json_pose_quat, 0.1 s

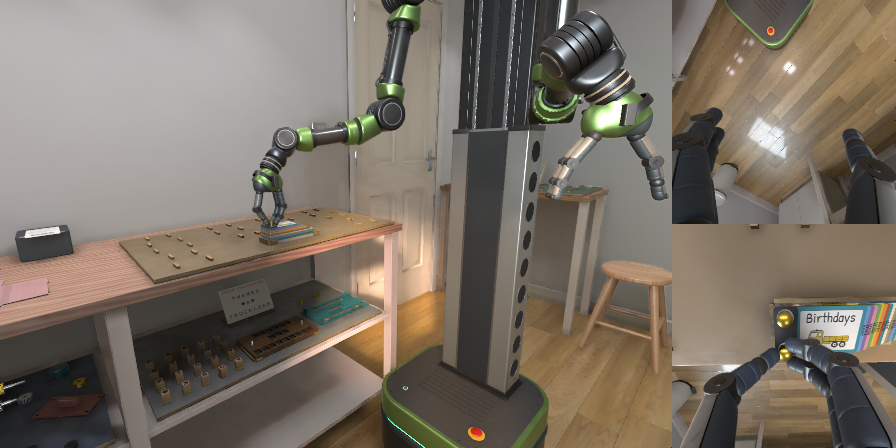R 527 -355 87, -1 1 -100, -100 -8 1, 5, tips 0 -13 145, 12 10 146, -12 10 146. L 321 391 213, 0 0 -100, -58 82 0, 126, tips 0 75 145, 12 -74 147, -12 -74 147. Base. Camera 1017 530 295, -63 -75 -22, -76 65 -3
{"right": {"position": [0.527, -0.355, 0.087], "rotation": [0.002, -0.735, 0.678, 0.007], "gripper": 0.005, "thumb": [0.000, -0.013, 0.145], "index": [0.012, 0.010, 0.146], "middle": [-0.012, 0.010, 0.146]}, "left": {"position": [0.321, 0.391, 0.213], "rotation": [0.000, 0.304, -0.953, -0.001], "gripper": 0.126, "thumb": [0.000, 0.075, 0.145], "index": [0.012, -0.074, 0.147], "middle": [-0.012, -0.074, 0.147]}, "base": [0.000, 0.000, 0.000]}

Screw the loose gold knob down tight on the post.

{"right": {"position": [0.526, -0.356, 0.087], "rotation": [0.001, -0.656, 0.755, 0.000], "gripper": 0.000, "thumb": [0.000, -0.004, 0.142], "index": [0.012, 0.005, 0.145], "middle": [-0.012, 0.005, 0.144]}}
